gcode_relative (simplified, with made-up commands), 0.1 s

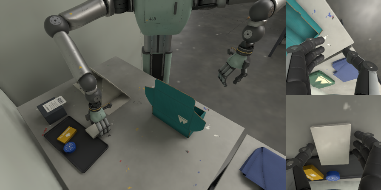R 521 -370 821, 10 -10 -99, 68 73 -1, 89, tips 0 -54 145, 23 53 146, 0 53 147, -23 53 147. L 433 308 1056, 9 -8 -99, -3 100 -8, 40, tips 0 30 145, 23 -28 146, 0 -28 146, -23 -28 146. Base. Camera 1036 -111 1583, -71 -1 -71, 1 100 -3

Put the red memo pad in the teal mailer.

T1 G91 G1 X0.0 Y0.0 Z0.0 A0.0 B0.0 C0.0 S80.5
T1 M100 (thumb) 0.0 1.0 0.0
T1 M100 (index) 0.0 -1.0 -0.5
T1 M100 (ring) 0.0 -1.0 0.0
T2 G91 G1 X0.0 Y0.0 Z0.0 A0.0 B0.0 C0.0 S40.5
